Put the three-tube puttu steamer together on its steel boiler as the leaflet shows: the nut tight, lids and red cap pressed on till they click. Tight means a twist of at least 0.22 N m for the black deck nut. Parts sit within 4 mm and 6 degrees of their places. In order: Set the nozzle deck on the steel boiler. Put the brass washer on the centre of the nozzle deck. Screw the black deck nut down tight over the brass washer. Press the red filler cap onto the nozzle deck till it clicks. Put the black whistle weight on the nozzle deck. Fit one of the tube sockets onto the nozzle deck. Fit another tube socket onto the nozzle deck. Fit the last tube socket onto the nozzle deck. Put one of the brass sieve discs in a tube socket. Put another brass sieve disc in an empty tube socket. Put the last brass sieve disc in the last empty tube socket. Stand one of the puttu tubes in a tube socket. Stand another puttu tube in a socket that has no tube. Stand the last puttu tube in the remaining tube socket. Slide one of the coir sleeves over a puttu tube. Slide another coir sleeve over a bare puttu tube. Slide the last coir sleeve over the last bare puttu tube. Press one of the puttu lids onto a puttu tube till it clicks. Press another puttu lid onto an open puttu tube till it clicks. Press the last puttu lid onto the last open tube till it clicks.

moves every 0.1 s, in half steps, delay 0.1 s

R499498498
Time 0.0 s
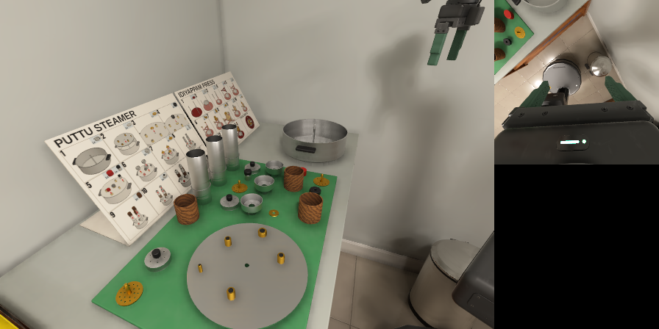C531 R631529427500600500581500558110e631449337

B502498504
R500500497 B507494513
B510492519
B507494514
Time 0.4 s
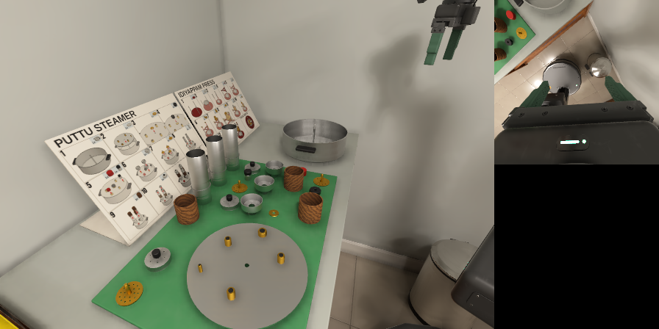C531 R628528429500600500580500560110e631449339

B503498505
B501500501
B501500502
B502498504
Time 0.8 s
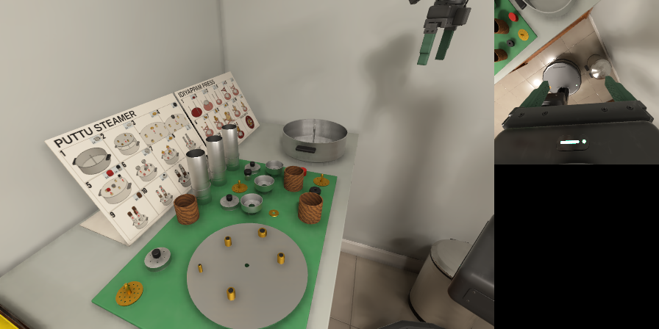C531 R626529431500600500579500562110e630449341

B503497506
B504497507
B504497508
B505496509
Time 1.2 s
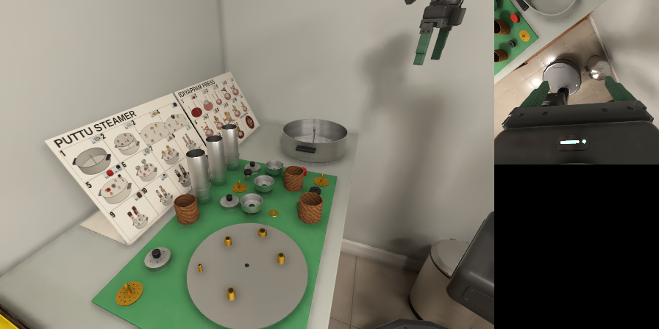C531 R623529432500600500578500563110e629449342

B505496510
B506495511
B507495512
B507494513
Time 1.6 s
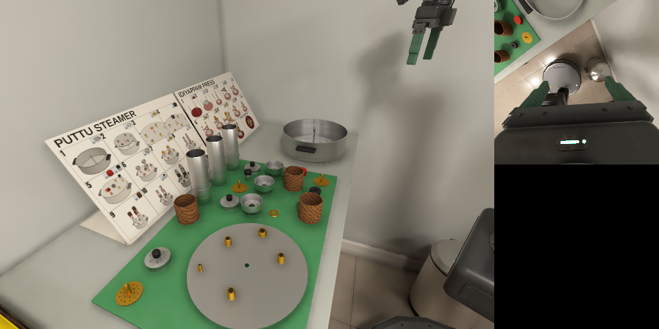C531 R619529435500600500575500566110e628449345

B507494514
B507494515
B508494515
B508494515
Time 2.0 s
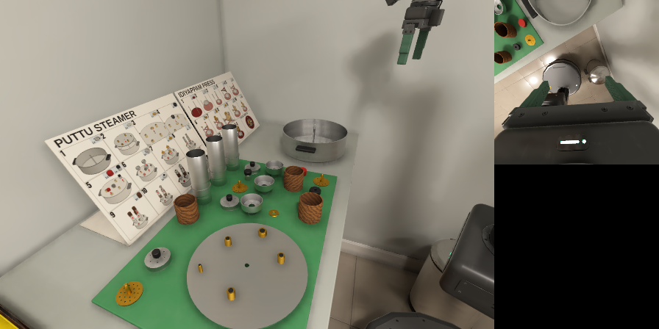C531 R614529438500600500573500569110e627449348

B508494515
B508493516
B509493516
B509494516
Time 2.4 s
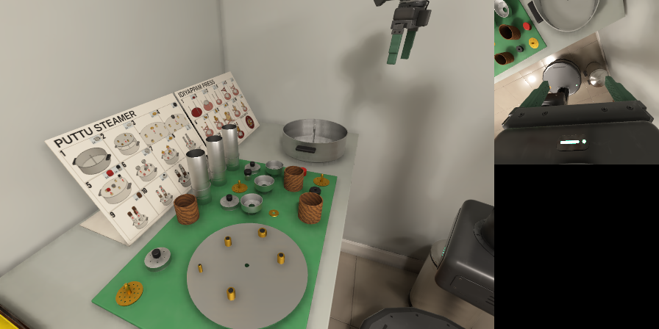C531 R607529441500600500569500572110e625449352

B508494515
R499498498 B508494515
B508494515
B507494514
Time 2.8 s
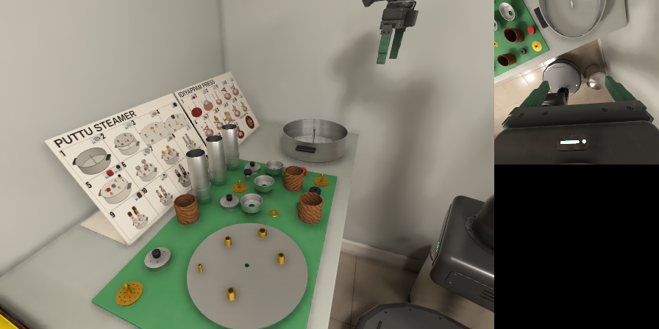C531 R601529443500600500566500575110e622449355

B507494513
B506494512
B506495512
B506496511
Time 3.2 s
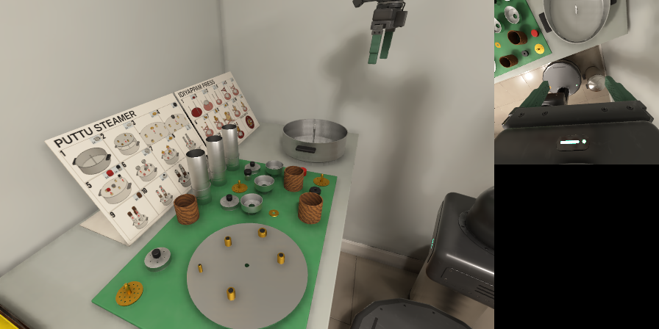C531 R596529446500600500563500578110e621449359

B505496510
B504496508
B504497507
B503498506
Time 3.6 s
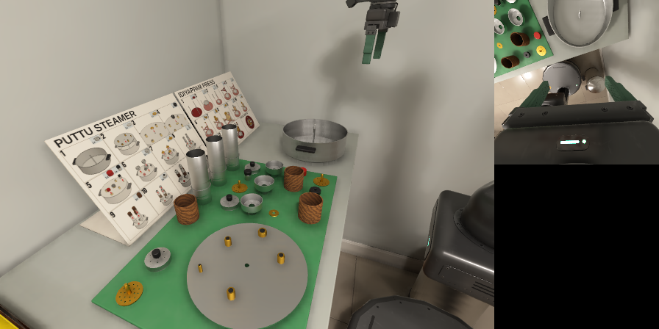C531 R592529447500600500560500580110e619449361

B503498505
B502498503
B501499502
hold
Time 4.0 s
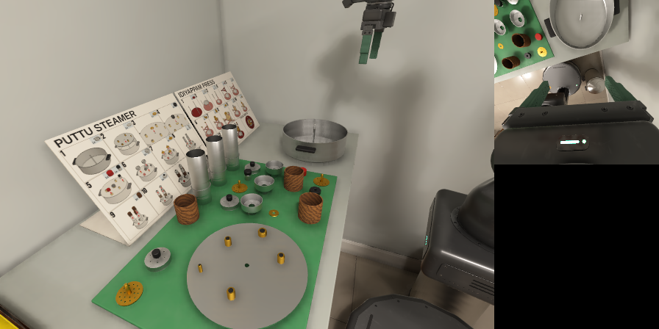C531 R590529448500600500559500581110e618449362

hold
hold
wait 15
R499500496
R487508484500498500500
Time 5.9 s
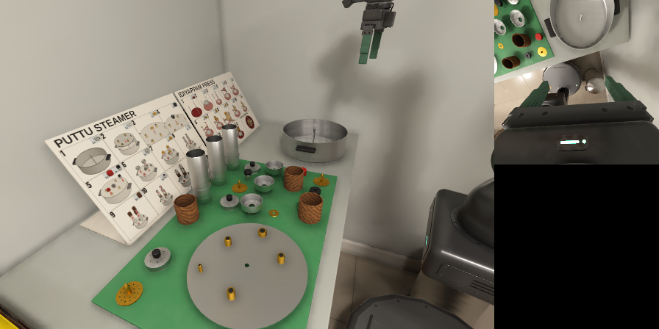C531 R590529448500600500559500581110e618449362

R472518466500494500493
R455528447500490500500
R442536435500488500487
R435540429500486500500
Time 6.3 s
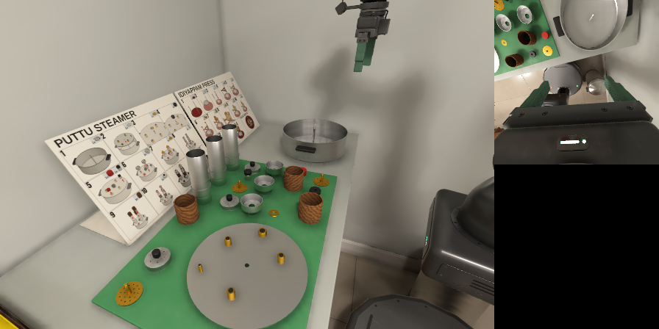C531 R582534439500600500555500584098e618448359

R435540427500486500496
R437540426501486502500
R437540428501486502494
R437540428498486501500
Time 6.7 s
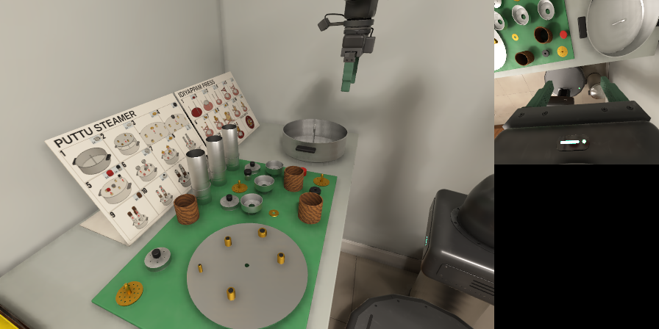C531 R568543423500600501545499589087e617448354

R435542429498486501495
R435542429498486501500
R435542429501486502495
R435542429501486502500
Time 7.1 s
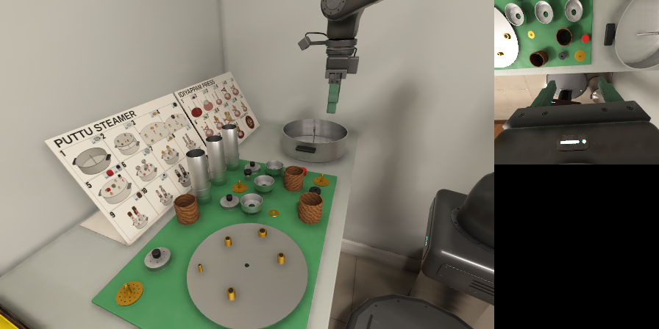C531 R553552407501600500535500594077e613448353

R435540429498486501495
R435540429498486501500
R435542429499486503495
R435542429499488503500
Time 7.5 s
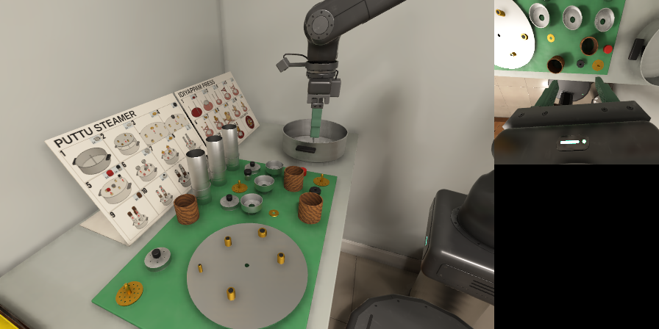C531 R539562391501600500525499597067e604450352

R435540429498488501495
R435540429500486500500
R435542429501486502495
R436542430499486503500
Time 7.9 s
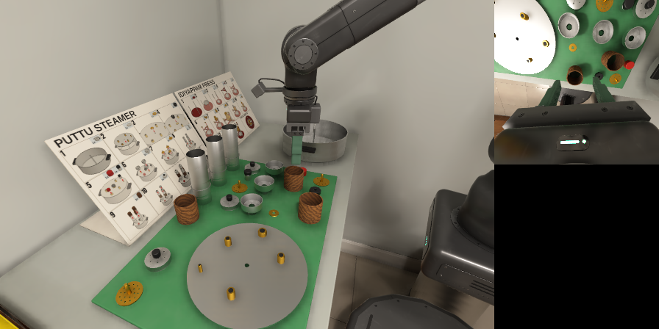C531 R526570377501600501516499599062e592453349

R436542430498486501495
R434540429498486501500
R435540429498486501495
R436540430499486503500
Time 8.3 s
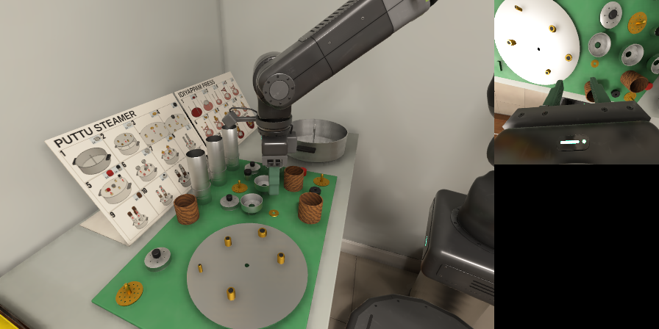C531 R510580360501600500504500600047e578459344

R436542430499486503495
R438540430500486500500
R439540432500486500497
R446538439499488503500
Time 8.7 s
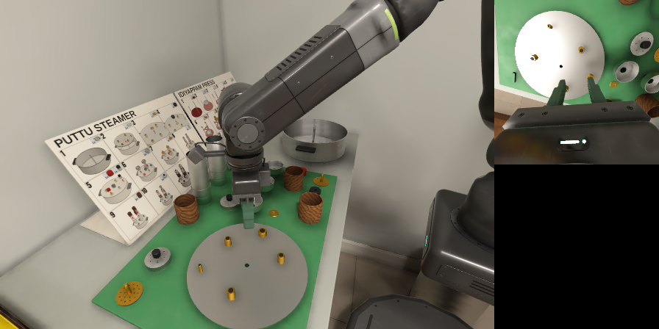C531 R495590344501600501493499600039e565468336

R457534450499490503500
R473530470
R488528485
R497518497498498501500
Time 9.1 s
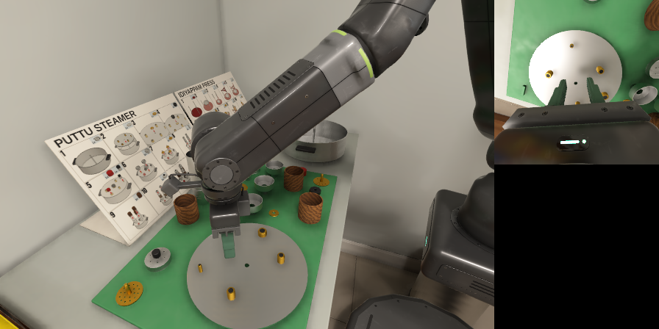C531 R487598334500600501487499599039e556476330

hold
hold
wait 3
R504496500
hold
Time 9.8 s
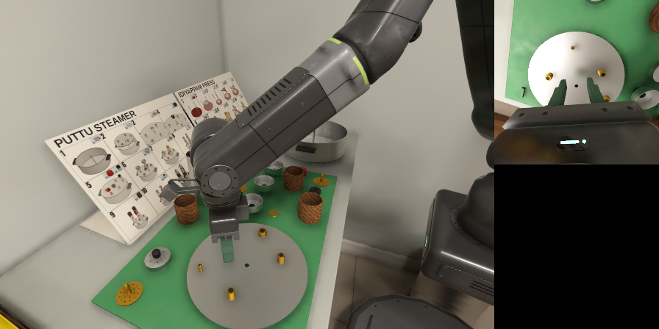C531 R486600334500600500487500599039e554478330

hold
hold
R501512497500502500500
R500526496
